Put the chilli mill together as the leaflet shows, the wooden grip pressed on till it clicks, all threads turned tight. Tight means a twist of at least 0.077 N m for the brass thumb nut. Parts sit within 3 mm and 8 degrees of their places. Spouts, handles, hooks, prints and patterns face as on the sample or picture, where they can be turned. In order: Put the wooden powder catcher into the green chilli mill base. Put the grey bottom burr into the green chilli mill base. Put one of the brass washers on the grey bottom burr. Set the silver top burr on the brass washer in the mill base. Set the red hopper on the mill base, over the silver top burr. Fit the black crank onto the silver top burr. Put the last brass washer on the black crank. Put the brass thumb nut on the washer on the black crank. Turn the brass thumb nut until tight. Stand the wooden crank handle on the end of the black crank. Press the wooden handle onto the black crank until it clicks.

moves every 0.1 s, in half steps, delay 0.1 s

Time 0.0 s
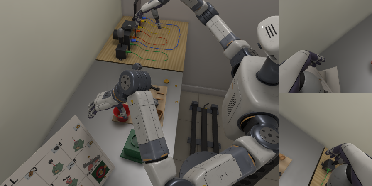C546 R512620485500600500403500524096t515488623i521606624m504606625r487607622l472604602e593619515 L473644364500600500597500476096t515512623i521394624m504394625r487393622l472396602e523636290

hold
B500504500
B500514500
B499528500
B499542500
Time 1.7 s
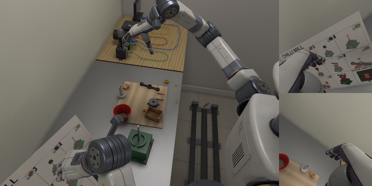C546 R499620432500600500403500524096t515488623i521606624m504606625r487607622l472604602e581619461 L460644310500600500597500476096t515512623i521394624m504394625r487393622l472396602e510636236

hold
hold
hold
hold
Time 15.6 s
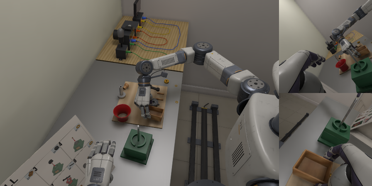C546 R513694406524597492472499404050t515514624i524579625m506579625r490541557l478541552e580647464 L476656323504582557495557418096t515512623i521394624m504394625r487393622l472396602e523666225

R509486472500460500500
R509486472500460500500
R510486474500460500500 L500500500
R510488474500460500500
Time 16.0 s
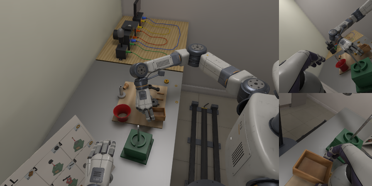C546 R515691400526597500501499400050t515514624i524579625m506579625r490542556l478542551e572648460 L476656323504582557495557418096t515512623i521394624m504394625r487393622l472396602e523666225

R512490474500460500500e464490478
R513490471502458500500
R513492471502460500500
R513492471500460500500
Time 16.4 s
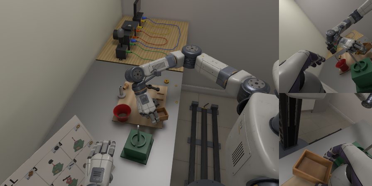C546 R518689395524597508530500405050t515514624i524579625m506579625r490542556l478542551e564646455 L476656323504582557495557418096t515512623i521394624m504394625r487393622l472396602e523666225

R512492474500460498500
R514492473500460498500
R514494473500460500500
R515494471500460500500e471492474
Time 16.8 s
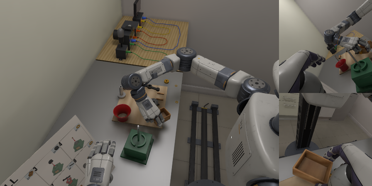C546 R521687389521597515559500419050t515514624i524579625m506579625r490542556l478542551e555646448 L476656323504582557495557418096t515512623i521394624m504394625r487393622l472396602e523666225

R515496471500460500500e469486471
R514496473500460500500e471472472
R514496473500460500500e471464470
R516498473500460500500e472462468
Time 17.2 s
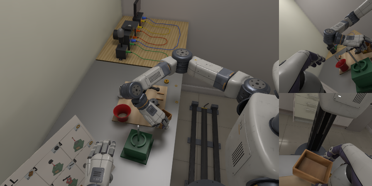C546 R523686384516597520578500437050t515514624i524579625m506579625r490542556l478542551e550643444 L476656323504582557495557418096t515512623i521394624m504394625r487393622l472396602e523666225

R516498473500460500500e474456468
R516500473500460500500e476460467
R516500473500460500500e475456462
R516500473500460500500e477460461
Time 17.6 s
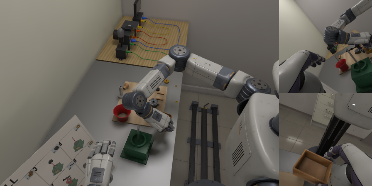C546 R526686379509597524592500462050t515514624i524579625m506579625r490542556l478542551e545635437 L476656323504582557495557418096t515512623i521394624m504394625r487393622l472396602e523666225

R516500473500458500500e479460461
R518502473500460500500e479468457
R516502473500460500500e482458456
R514504473500460500500e482468456
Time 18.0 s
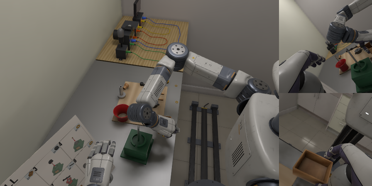C546 R529686373502597526600500490050t515514624i524579625m506579625r490542556l478542551e540627429 L476656323504582557495557418096t515512623i521394624m504394625r487393622l472396602e523666225

R514504473498460500500e484472456
R516506473500460500500e486470454
R514506473500460500500e486474454
R514506473500460500500e484490456
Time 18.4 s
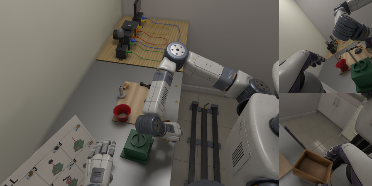C546 R532687368494597525598501519050t515514624i524579625m506579625r490542556l478542551e537620420 L476656323504582557495557418096t515512623i521394624m504394625r487393622l472396602e523666225

R512508476500460500500e485500462
R512510476500458500500e487498462
R510510474500460500500
R508510474500460500500
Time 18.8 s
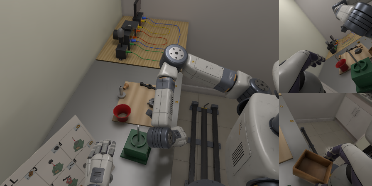C546 R534689362486597522587501550050t515514624i524579625m506579625r490542556l478542551e534619409 L476656323504582557495557418096t515512623i521394624m504394625r487393622l472396602e523666225

R506512475500460500500e491494461
R502514475500460500500e496474454
R500514476500460500500e496478454
R496514478500460500500e491510471
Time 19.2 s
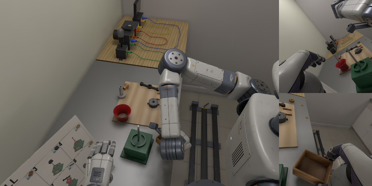C546 R535692357481597517569501573050t515514624i524579625m506579625r490542556l478542551e532616400 L476656323504582557495557418096t515512623i521394624m504394625r487393622l472396602e523666225

R495516481498460500500e486546490
R489516484498460500500e487558492
R486516486500462500500e489552496
R482514489500468500500e493538495
